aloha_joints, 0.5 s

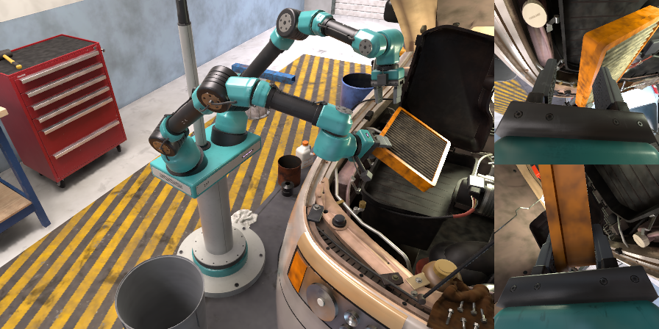R joints -12 44 64 58 39 20, 810 -11 1153, 51 81 -30, -43 -7 -90, 40. L joints -14 34 66 -14 68 103, 734 209 1202, 26 -17 -95, 96 -2 27, 52. Camera 1102 -977 1802, -53 61 -60, 78 63 -4
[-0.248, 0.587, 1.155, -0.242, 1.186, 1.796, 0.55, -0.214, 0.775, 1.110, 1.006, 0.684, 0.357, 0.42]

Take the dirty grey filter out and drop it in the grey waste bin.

[-0.153, 0.466, 1.234, 0.083, 1.074, 1.431, 0.55, -0.119, 0.567, 1.360, 1.085, 0.743, 0.181, 0.32]
